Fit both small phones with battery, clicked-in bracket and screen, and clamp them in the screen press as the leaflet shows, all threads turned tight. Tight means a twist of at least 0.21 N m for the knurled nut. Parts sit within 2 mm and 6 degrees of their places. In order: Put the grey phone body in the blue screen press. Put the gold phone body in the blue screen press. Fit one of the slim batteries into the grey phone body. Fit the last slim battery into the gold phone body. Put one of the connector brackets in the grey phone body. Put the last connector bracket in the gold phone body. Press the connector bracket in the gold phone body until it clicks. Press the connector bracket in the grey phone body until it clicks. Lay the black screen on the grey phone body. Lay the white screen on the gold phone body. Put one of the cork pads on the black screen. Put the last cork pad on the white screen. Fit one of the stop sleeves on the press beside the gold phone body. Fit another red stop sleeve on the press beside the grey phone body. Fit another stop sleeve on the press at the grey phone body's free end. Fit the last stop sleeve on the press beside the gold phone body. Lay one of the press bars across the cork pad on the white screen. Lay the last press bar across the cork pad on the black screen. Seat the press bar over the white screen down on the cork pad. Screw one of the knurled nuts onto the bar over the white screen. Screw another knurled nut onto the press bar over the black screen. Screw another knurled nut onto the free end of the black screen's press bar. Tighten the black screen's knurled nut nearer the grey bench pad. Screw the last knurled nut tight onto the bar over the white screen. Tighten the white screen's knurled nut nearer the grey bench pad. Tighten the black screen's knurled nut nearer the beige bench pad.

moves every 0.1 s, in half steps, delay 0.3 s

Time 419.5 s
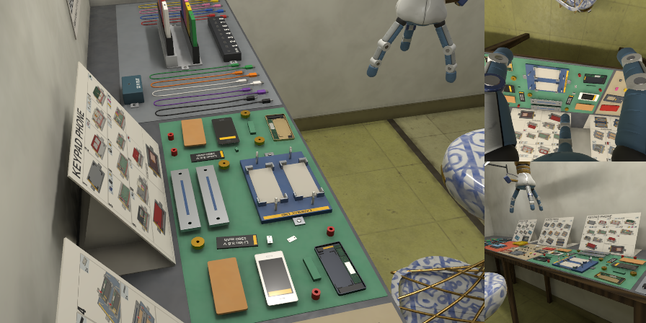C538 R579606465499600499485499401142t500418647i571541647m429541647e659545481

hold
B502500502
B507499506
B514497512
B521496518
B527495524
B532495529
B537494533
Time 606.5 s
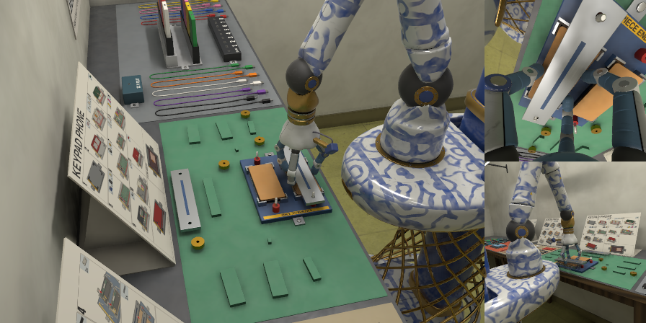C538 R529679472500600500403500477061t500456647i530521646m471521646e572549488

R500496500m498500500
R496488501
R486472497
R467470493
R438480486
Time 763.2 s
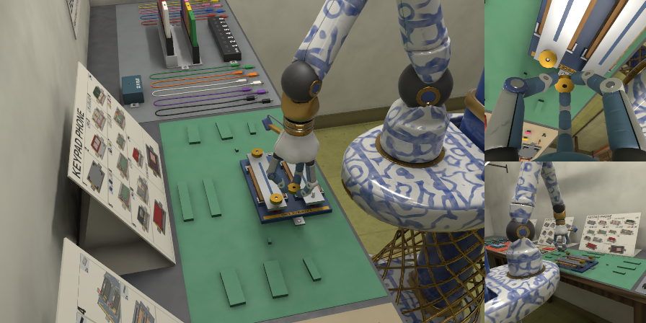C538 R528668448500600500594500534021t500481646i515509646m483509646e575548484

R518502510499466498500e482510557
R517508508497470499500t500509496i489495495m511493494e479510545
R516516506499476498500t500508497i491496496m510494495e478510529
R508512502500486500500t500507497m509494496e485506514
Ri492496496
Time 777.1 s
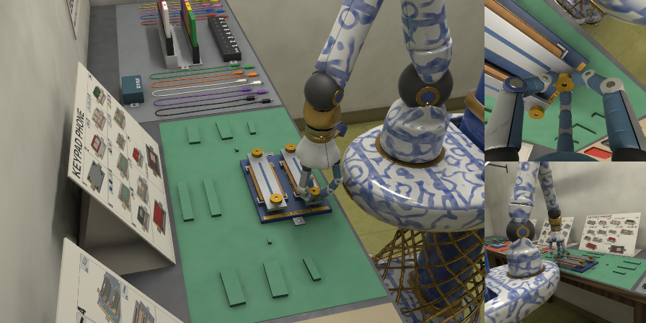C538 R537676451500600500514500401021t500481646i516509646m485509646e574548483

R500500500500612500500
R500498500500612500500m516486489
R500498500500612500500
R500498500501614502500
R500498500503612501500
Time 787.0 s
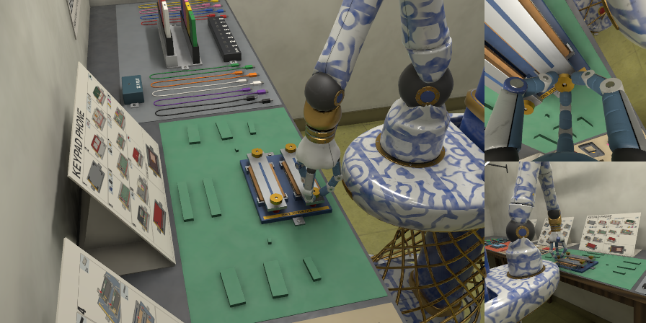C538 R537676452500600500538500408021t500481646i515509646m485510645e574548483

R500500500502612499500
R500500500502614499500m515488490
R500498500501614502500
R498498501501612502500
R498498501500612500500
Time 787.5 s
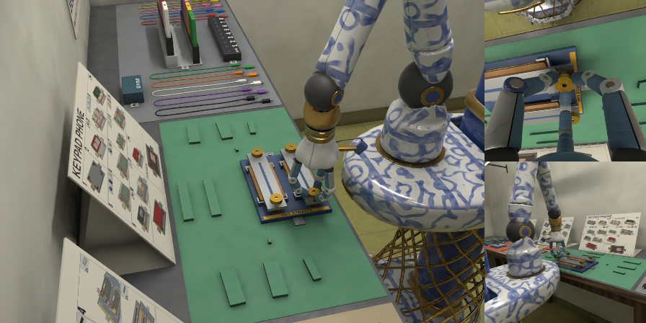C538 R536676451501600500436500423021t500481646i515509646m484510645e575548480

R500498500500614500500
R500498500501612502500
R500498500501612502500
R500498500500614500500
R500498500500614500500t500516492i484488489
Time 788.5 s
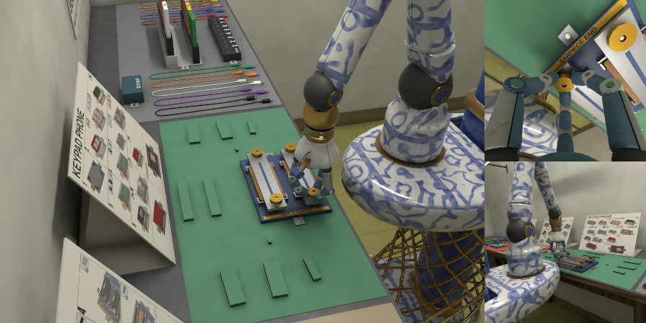C538 R536676452500600500472500596021t500481646i515509646m484509645e577548476

R500498500503612501500
R500498500500604500500
R500498500500572500500
R500498500503544501500
R500498500503534501500
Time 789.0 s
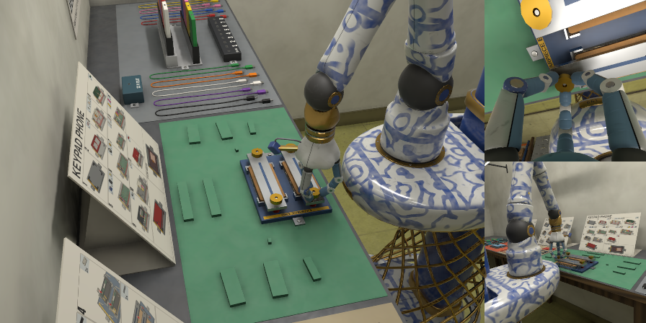C538 R537676452500600500564500577021t500481646i515509646m484510645e578548475

R500498500501532502500
R501498502500530500500m515487491
R501498502500530500500
R498498501501528502500
R498496501501516502500
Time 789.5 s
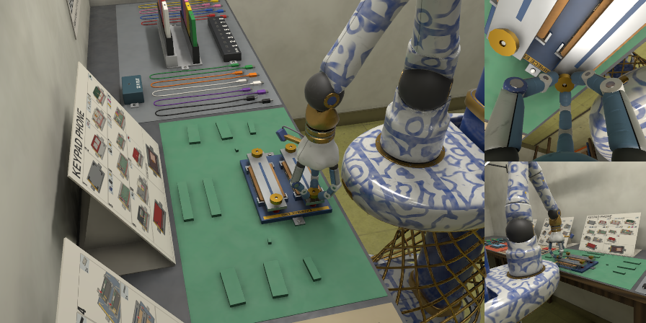C538 R537676452500600500594500534021t500481646i515509646m484509645e584549465

hold
hold
Rt500514493i486488491m514488491e505502490
R500498500502496499500t500506497i493495496m507494496
R500498500500494500500t500499500i500501500m500501500
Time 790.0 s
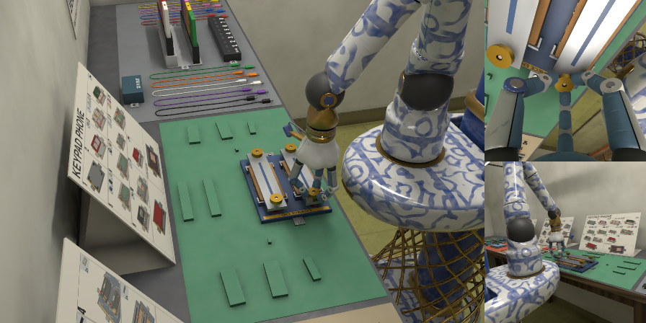C538 R537676452500600499598500519021t500481646i515509646m484509646e587550460

R498498501500484500500i501501500m499501500
R498498501500452500500t500499500i501500500m499501500
R498498501500418500500t500498500i502500500m499501500
R498498501499398498500t500496500i503501500m497502500
R500500500499390498500
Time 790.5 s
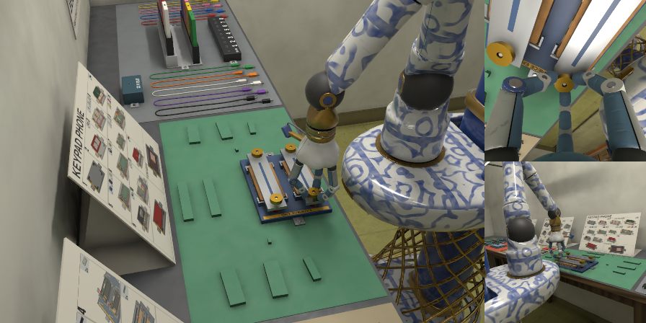C538 R537676452500600500595500530025t500479646i516511646m482510646e586550459

R500500500500390500500
R500498500500390500500i503501500
R499498498499388498500t500499500m499501500
R497500499499388498500
R498500501499390498500i502501500
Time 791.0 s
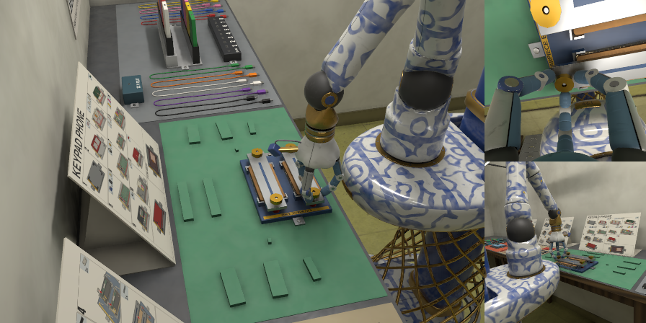C538 R537676452500600500527500596032t500475646i519512646m479512646e584548466

R500498500499388498500
R500498500500388500500
R500500500500388500500
R500500500499388498500
R500500500499390498500
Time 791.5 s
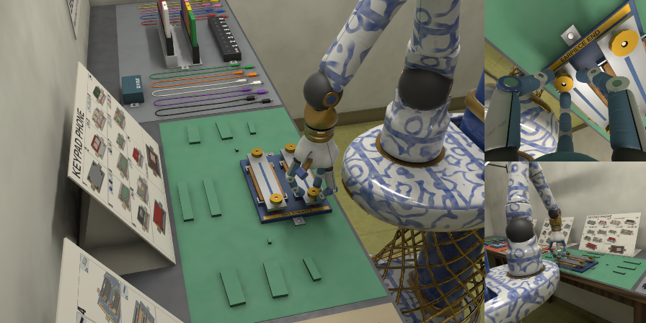C538 R536676452500600500428500569035t500475646i522513646m478513646e582548469

R502500499499390498500
R502500499499388498500
R500500500499388498500e501502502
R502500499500388500500
R502498499500388500500
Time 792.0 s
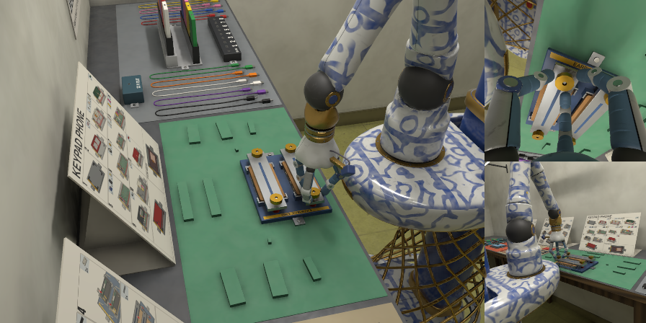C538 R536676452500600500405500469036t500475646i523513646m478513646e580548472

R500498500499388498500
R500500500499390498500
R502500499500390500500
R501500502500388500500
R501500502499388498500
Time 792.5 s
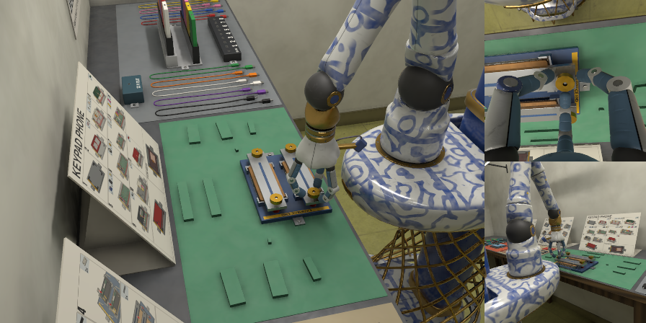C538 R537676451500600500482500402036t500475646i523513646m478513646e580548473

R501500502499388498500
R501500502500388500500
R498500501498388501500
R498500501499388498500
R501500502499388498500
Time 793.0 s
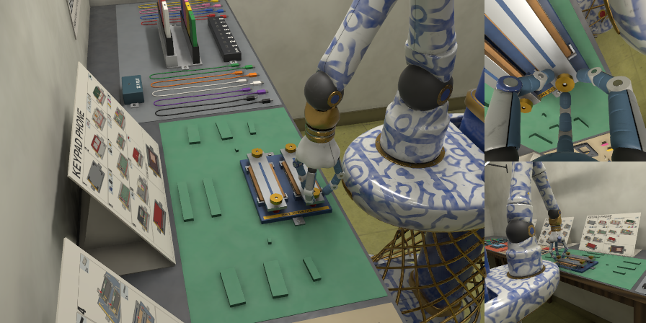C538 R537676452500600500578500437036t500475646i523513646m478513646e579548475

R501500502500394500500
R501500502498422501500e493500512
R500502500499452498500e483500525
R498500501500464500500e476502537
R500500500498466501500e477504541
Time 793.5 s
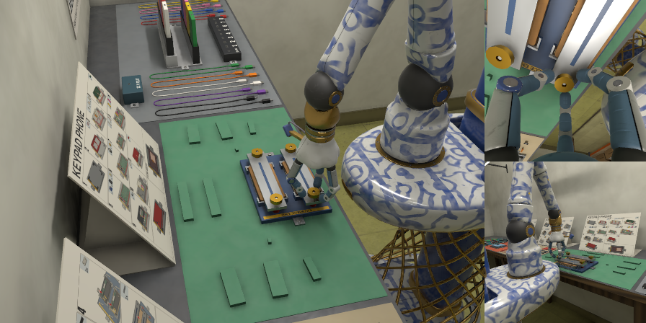C538 R537676452500600500594500534036t500475646i523513646m478513646e578548477

R502500499497468499500e475506543
R499500498499468498500e474508544
R499498498500474500500e479508538
R499498498498486501500
hold
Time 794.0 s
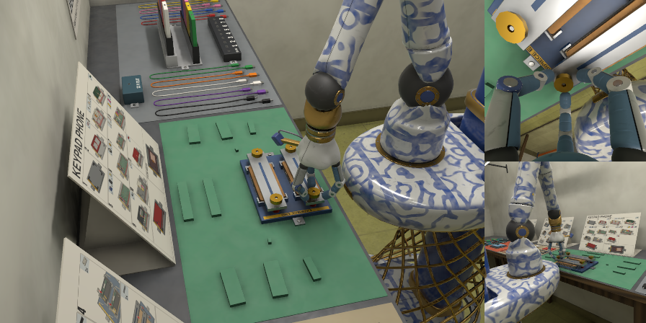C538 R537676452500600500577500564036t500475646i523513646m478513646e571549488

hold
hold
Rt500504500i497498500m503498500
hold
Rt500504500i497498500
Rt500504500i496498500m503498500
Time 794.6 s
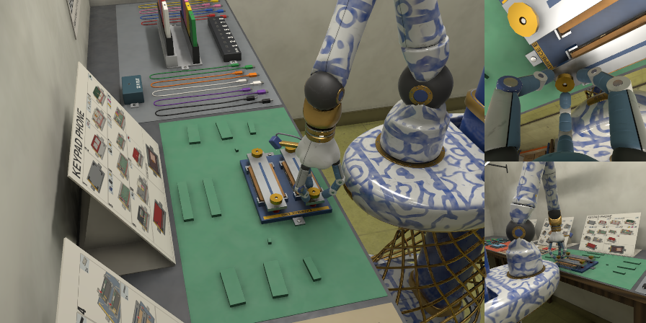C538 R537676452500600500570500571035t500475646i523513646m478513646e570550491

Rt500504500i496498500m503498500
Rt500499500i496498500m503498500
Ri496498500m499500500
Rt500503499i498498499m502498499
Rt500510497i490494495m510494495
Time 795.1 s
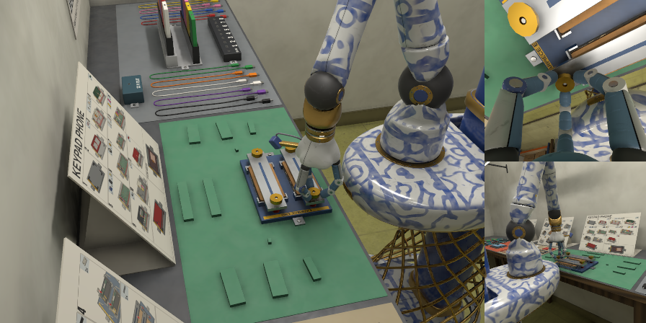C538 R537676452500600500570500571025t500480647i517510646m482511646e570550490

Rt500513495i486492492m515492493
R500500500500522500500e497502502
R501500502502566499500
R501500502502598499500
R502500499500608500500t500513494i485492491m515492492
R502500499500610500500t500514493i483491490m517491490
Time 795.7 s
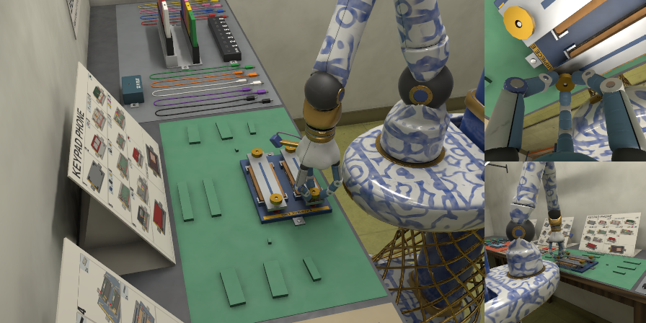C538 R537676452500600500585500553022t500481646i516509646m483509646e570550490

R500500500502608499500t500516492i481490488m519490489
R500498500502608499500i481490489m518490490
R502498499503610501500
R502498499503610501500
R502498499500610500500
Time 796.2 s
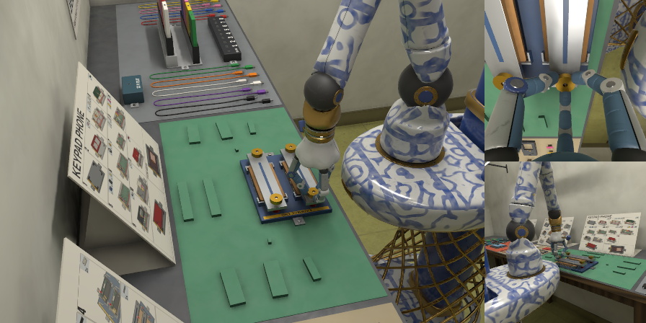C538 R537676452500600500588499453021t500481646i516509646m484509646e573549485

R502498499500608500500
R502498499500610500500
R501498497500610500500
R499498498502608499500
R499498498502608499500
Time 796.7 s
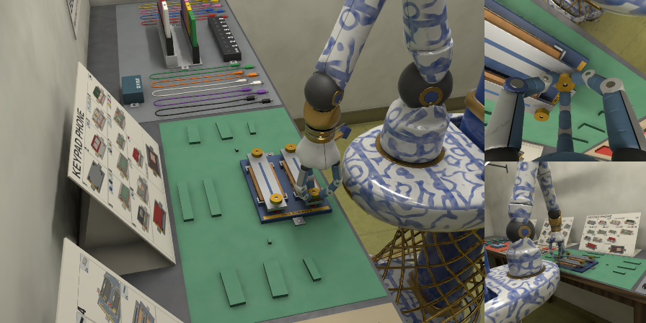C538 R537676452500600500503500400021t500481646i516509646m484509646e575548481

R499498498501610502500
R499498498501610502500m519491490
R499498498500610500500
R499498498500608500500
R497498499501608502500
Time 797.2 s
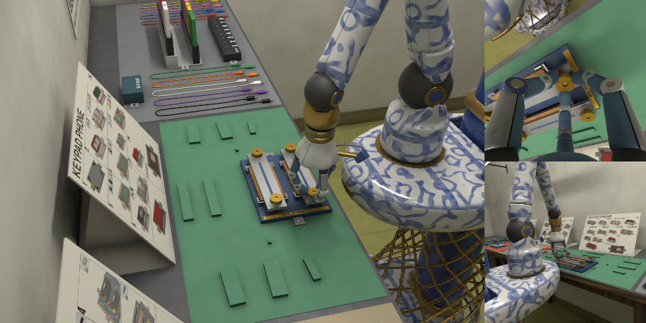C538 R537676452500600500415500448021t500481646i515509646m484509646e576548479

R497498499501610502500
R497498499500610500500
R497498499500610500500
R497498499501608502500
R498498501501610502500
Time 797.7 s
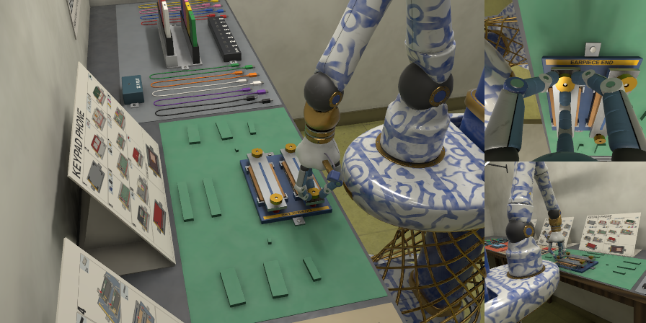C538 R537676452501600500413501549021t500481646i516509646m484509646e577548477

R498498501501610502500
R498498501501610502500
R498498501501610502500i480492489
R498498501500588500500
R501498502500544500500i478498490m515484490
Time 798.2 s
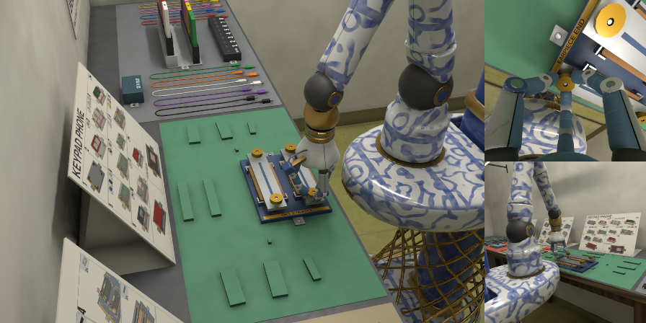C538 R537676452500600500499500600021t500481646i517507646m486512646e578548475

Rt501514493i477501490m513481490
Rt501514493i477502490m512480490
hold
R503498501500522500500t501521488i470498483m520475482
R503498501503570501500t501525485i465495477m525472476
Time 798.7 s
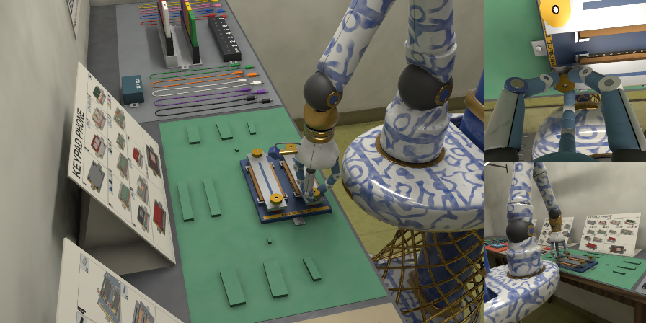C538 R536676452500600499538500592020t500482645i517504645m487514646e578548475

R503498501503582501500t501526484i464495476m525472475
R503498501500546500500t501525485i464496477m525471475
Rt501525485i463497477m525470475
Rt501525485m524469475
Rt501525485i463498477
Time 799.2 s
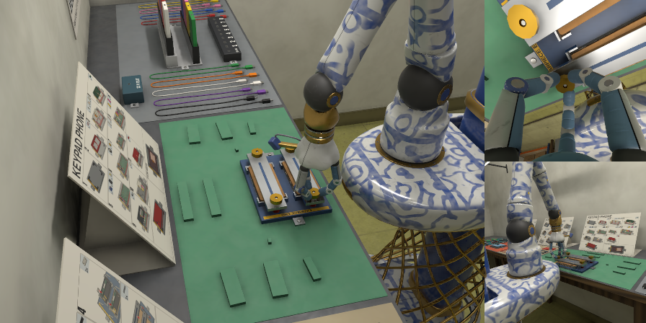C538 R536676452500600500574500567019t500483645i516503645m488515645e579548474

R503498501500508500500t501525485i462499476m523468475
R504498499500520500500t501525485i462500476m523467475
R504498499500530500500t501525485
R506498501502534499500t502525485i462501477m522466475
R506498501502534499500t502525485
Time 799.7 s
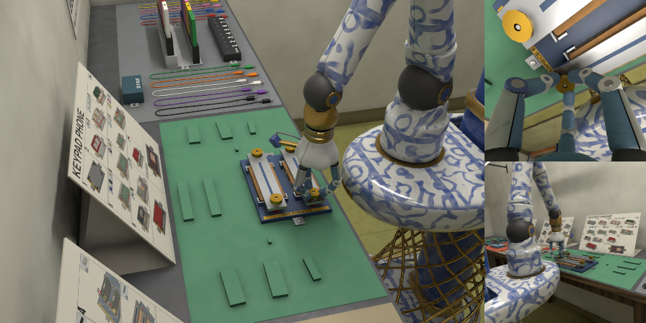C538 R536676452500600499579500562019t500483645i516504645m487514645e579548474

R504498499501534502500t502525484i461502476m522466474
R504498499501536502500t502525485i461503477m522465474
R503496501502530499500t502525485
Rt502525485i461504477m522464474
Rt502525484i461504476m521464473
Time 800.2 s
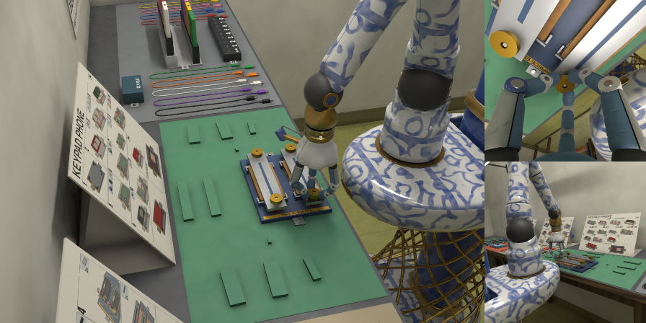C538 R536677452500600499594500534019t500483645i516504645m487514645e584549465

Rt502525485m521463473
Rt502525485
Rt501515493i476502489m515477487
Rt500501499i498500499m502498499
Rt500499500i501500500m500501500
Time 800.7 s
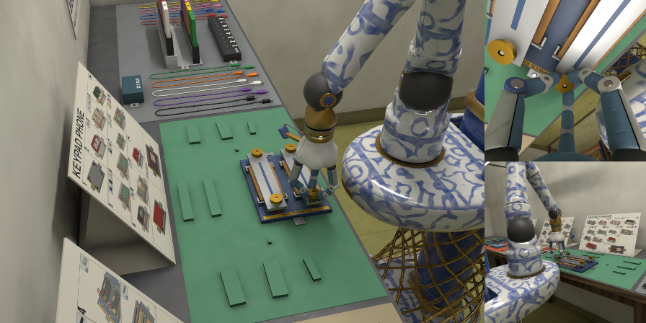C538 R536676452501600500596499529019t500483645i515504645m486513646e584549463

Rt500499500i501501500m499501500
Rt500499500i500502500m498500500
Rt500499499i501503499m498501499
Rt500494500i505508500m494501500
Rt500492500i507509500m493500500
Rt500494501i505507501m494499501
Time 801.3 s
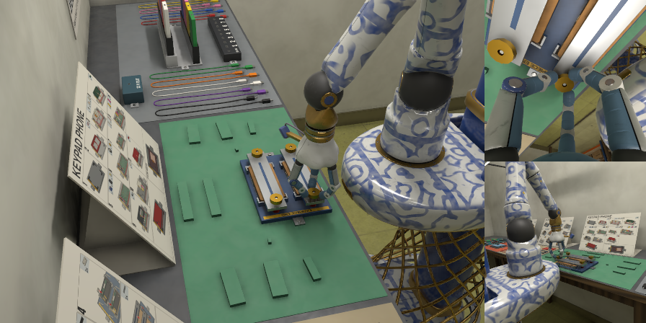C538 R537676452501600500596499528025t500479646i519504646m484515646e585549463

Rt500498501i502504501
R500498500
R500496500m499499500
R500486500
R499472503500496500500
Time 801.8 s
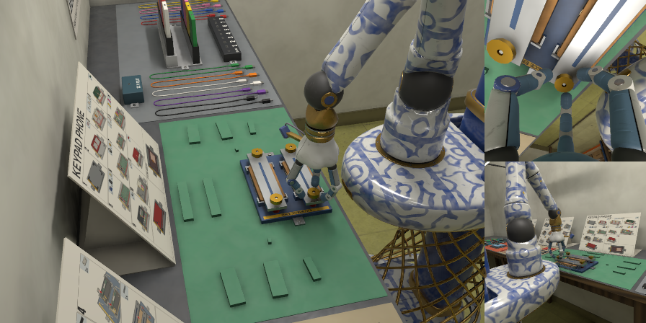C538 R537676452501600500596499528039t500472647i524513646m477515646e585549463

R495466518499482503500e528492517
R489474541500456500500e513492527
R486488562500434500500e493492540
R481496577500422500500e485494543
R480498582502414499500e482498531
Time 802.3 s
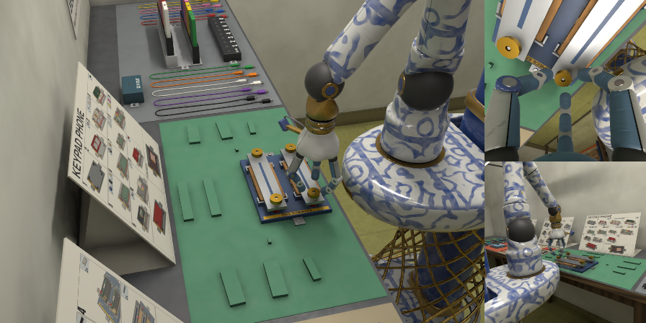C538 R536670455500600499592500538039t500472647i524514646m477514646e589547468

R480500582502412499500
R480502582500412500500
R480502582500414500500
R480506575502420499500
R483518561502430499500
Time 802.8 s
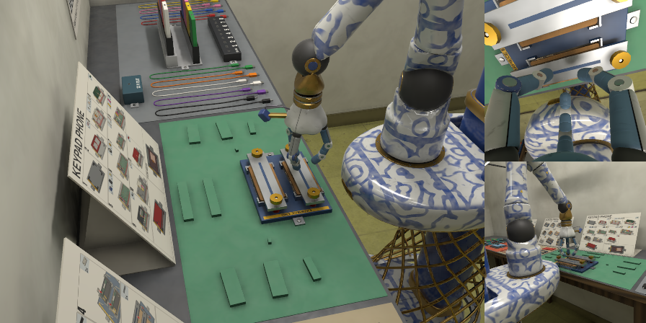C538 R531669477500600499539501592039t500472647i524514646m477514646e585546476

R489528545500450500500
R495532525500474500500
R498526508501490502500
hold
R501502502
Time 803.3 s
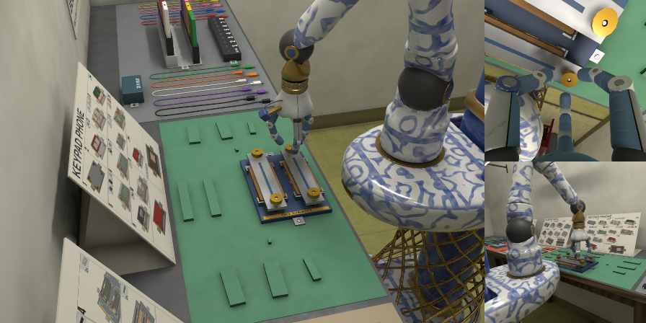C538 R526674494501600499479501598039t500472647i524514646m477514646e573549473

hold
hold
Rt500506500i496498500m504498500
hold
Rt500506499i496498500m504498500
